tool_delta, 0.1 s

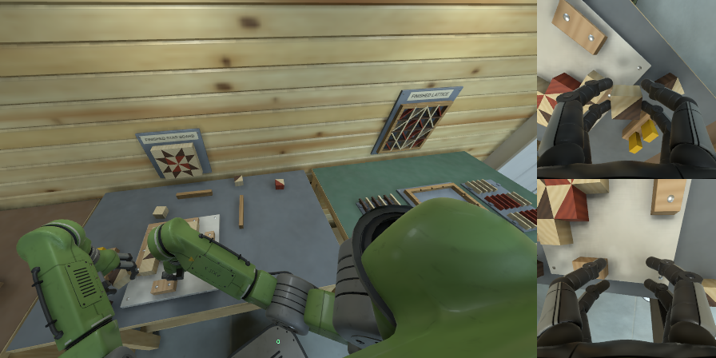R -266 628 214, -19 98 7, 96 17 21, 54, tips 18 -35 147, 18 35 147, -18 35 147, -18 -35 146. L -465 621 182, 0 100 0, -67 0 -75, 38, tips 18 27 147, 18 -27 147, -18 -29 146, -18 29 147. Base. Camera 719, 0 70 72, 100 0 0

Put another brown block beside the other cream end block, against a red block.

R487548491493503498499t500499500i500500500m500500500 L514474499500500518501t500500500i500500500m500506499r500494499 B500500500
